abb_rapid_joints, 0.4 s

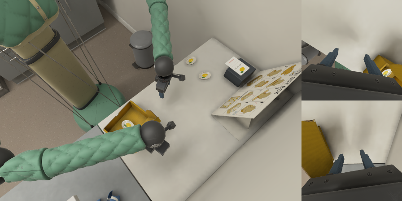R joints 55 27 -71 83 59 -87 -36, 830 -85 175, 0 0 -100, 100 -5 0, 50. L joints 36 40 -61 101 50 -87 63, 683 196 114, 0 0 -100, 21 -98 0, 80. Torso joints 945. Base. Camera 961 -180 967, -32 30 -90, 81 58 -10
T_ROB_R: MoveAbsJ [54.6,26.8,-71.3,82.7,58.6,-86.6,-35.6], vmax, fine, tool0;
T_ROB_R: g_MoveTo 49.8;
T_ROB_L: MoveAbsJ [36.0,40.1,-60.7,101.2,50.0,-87.4,63.4], vmax, fine, tool0;
T_ROB_L: g_MoveTo 79.5;
Set_torso [945.5];
Set_base [0.0,0.0,0.0];

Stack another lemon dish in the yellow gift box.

T_ROB_L: MoveAbsJ [34.9,43.8,-55.0,95.8,52.5,-85.0,68.0], vmax, fine, tool0;
